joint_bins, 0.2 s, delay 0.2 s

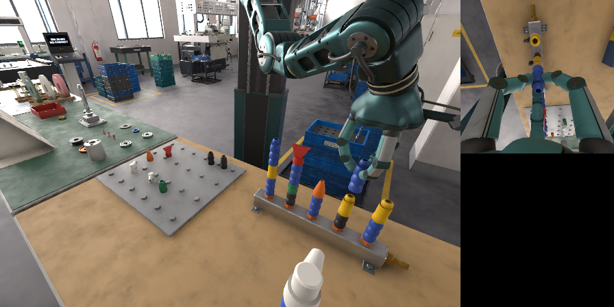R joints -42 41 68 42 -107 101, 413 389 208, 0 0 -100, 70 -72 0, 15, tips 0 -15 151, 15 9 151, -13 8 152. Torso joints 842. Base. Camera 815 308 438, -76 -38 -52, -45 89 -1

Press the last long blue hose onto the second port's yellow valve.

127 128 125 126 130 127 23 128 128 128 128 128 128 128 128 128 128 128 128 128
